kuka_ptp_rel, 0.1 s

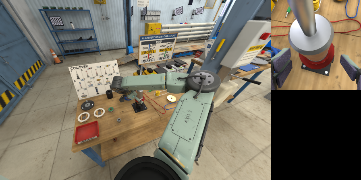R joints 27 109 -97 120 -106 94 -48, 700 154 130, 50 -30 -82, -60 -79 -8, 96. Torso joints 606. Base. Head 17 41. Camera 237 25 624, 72 22 -66, 30 -96 0

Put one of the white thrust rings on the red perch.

PTP_REL {A1 -2.04, A2 0.07, A3 0.77, A4 1.03, A5 0.70, A6 0.96, A7 1.18}
GRIP(98.8)
